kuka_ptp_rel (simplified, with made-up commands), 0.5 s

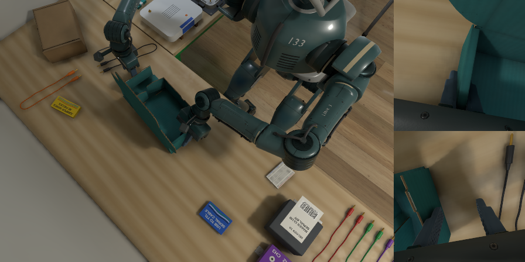R joints 96 67 -96 98 -89 87 -144, 466 -367 825, 5 0 -100, -8 -100 0, 54. L joints 95 12 -103 98 -120 75 -90, 506 -25 802, 52 -3 -85, -6 -100 0, 9. Torso joints 250. Base. Camera 683 259 1725, -24 -28 -93, -73 69 -2

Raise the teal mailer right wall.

R: PTP_REL {A1 -3.54, A2 2.70, A3 -0.95, A4 3.52, A5 -4.18, A6 -6.90, A7 1.27}
R: GRIP(54.3)
L: GRIP(1.5)
